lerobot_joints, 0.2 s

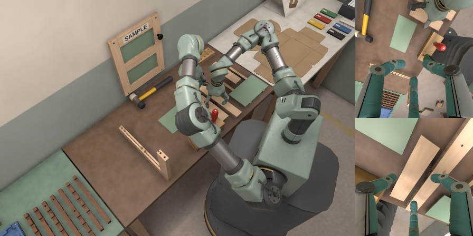R joints 112 52 -116 127 -111 90 -26, 394 -248 73, 0 0 -100, -34 -94 0, 82, tips 0 -49 147, 42 24 147, -42 24 146. L joints 126 -4 -97 65 -95 121 -117, 461 -84 329, 0 0 -100, -81 -58 0, 43, tips 0 30 147, 26 -15 147, -25 -15 146. Torso joints 275. Base. Camera 161 580 1233, 26 -47 -84, -89 -45 -3
{"right_j1.pos": 112.2, "right_j2.pos": 52.5, "right_j3.pos": -116.5, "right_j4.pos": 126.7, "right_j5.pos": -111.0, "right_j6.pos": 89.7, "right_j7.pos": -26.1, "right_grip.pos": 57, "right_thumb_x.pos": 0.0, "right_thumb_y.pos": -49.1, "right_thumb_z.pos": 146.6, "right_index_x.pos": 42.0, "right_index_y.pos": 24.4, "right_index_z.pos": 146.5, "right_middle_x.pos": -42.2, "right_middle_y.pos": 24.4, "right_middle_z.pos": 146.3, "left_j1.pos": 126.4, "left_j2.pos": -3.6, "left_j3.pos": -96.8, "left_j4.pos": 64.6, "left_j5.pos": -94.7, "left_j6.pos": 120.7, "left_j7.pos": -117.3, "left_grip.pos": 30, "left_thumb_x.pos": 0.0, "left_thumb_y.pos": 29.7, "left_thumb_z.pos": 146.8, "left_index_x.pos": 25.6, "left_index_y.pos": -14.7, "left_index_z.pos": 146.5, "left_middle_x.pos": -25.3, "left_middle_y.pos": -14.5, "left_middle_z.pos": 146.2, "t1.pos": 275.0, "forward.pos": 0.0, "left.pos": 0.0, "turn_left.pos": 0.0}

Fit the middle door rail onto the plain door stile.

{"right_j1.pos": 109.8, "right_j2.pos": 52.4, "right_j3.pos": -117.1, "right_j4.pos": 126.8, "right_j5.pos": -112.9, "right_j6.pos": 88.0, "right_j7.pos": -24.8, "right_grip.pos": 58, "right_thumb_x.pos": 0.0, "right_thumb_y.pos": -48.5, "right_thumb_z.pos": 147.0, "right_index_x.pos": 42.2, "right_index_y.pos": 24.6, "right_index_z.pos": 146.6, "right_middle_x.pos": -41.9, "right_middle_y.pos": 24.8, "right_middle_z.pos": 146.4, "left_j1.pos": 126.4, "left_j2.pos": -3.7, "left_j3.pos": -96.8, "left_j4.pos": 64.5, "left_j5.pos": -94.7, "left_j6.pos": 120.7, "left_j7.pos": -117.4, "left_grip.pos": 30, "left_thumb_x.pos": 0.0, "left_thumb_y.pos": 29.2, "left_thumb_z.pos": 146.0, "left_index_x.pos": 25.9, "left_index_y.pos": -15.0, "left_index_z.pos": 146.6, "left_middle_x.pos": -25.6, "left_middle_y.pos": -14.8, "left_middle_z.pos": 146.3, "t1.pos": 275.0, "forward.pos": -0.1, "left.pos": -0.1, "turn_left.pos": 0.0}
